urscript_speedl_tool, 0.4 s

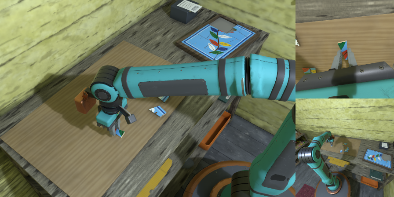R -111 776 525, -1 100 -1, -47 -1 -88, 18. Camera 856, 0 76 65, 100 0 0

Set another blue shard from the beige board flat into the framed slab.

speedl(in_tool([0.068, -0.277, -0.014, 0.00, 0.02, -0.36]), a=5)
rq_move(225)
